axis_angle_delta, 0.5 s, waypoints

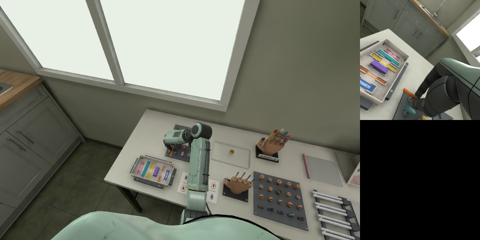R 417 392 74, 5 10 -99, -34 94 8, 0, tips 19 45 149, 22 67 150, 8 53 76, -14 51 67. Base. Head 41 49. Camera 89 52 847, 50 44 -75, 66 -75 0

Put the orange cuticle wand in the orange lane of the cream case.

position: -10.4 -2.5 -0.7; rotation: 0.53 0.85 -0.02 8.5; thumb: 0.1 0.9 -0.3; index: 0.1 -0.7 -0.3; middle: 0.0 0.0 0.0; ring: 0.0 0.0 0.1
base: 0.0 0.0 0.0
head: -0.1 0.0
